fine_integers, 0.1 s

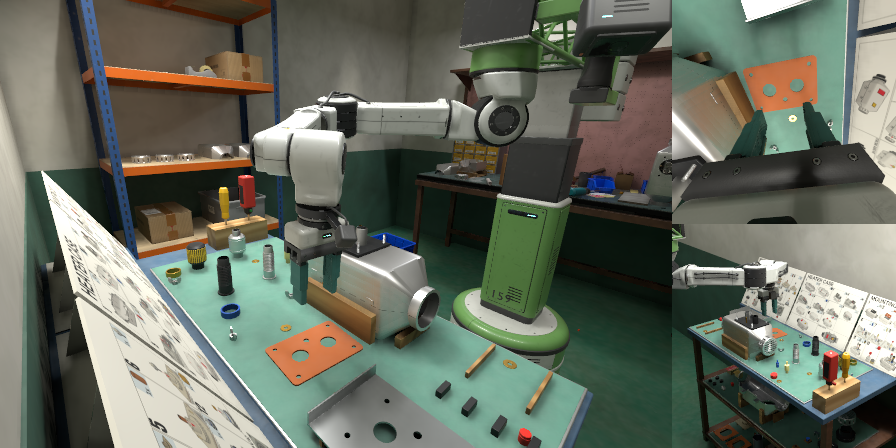R 834 -48 135, 0 -6 -100, 100 -6 0, 52. Base. Camera 1142 331 407, -65 -70 -30, -74 68 2
83428,-4837,13461,22591,21222,-611,5214,0,0,0

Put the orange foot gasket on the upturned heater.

83404,-4968,8612,22292,20762,-1449,5214,-1,-32,-3
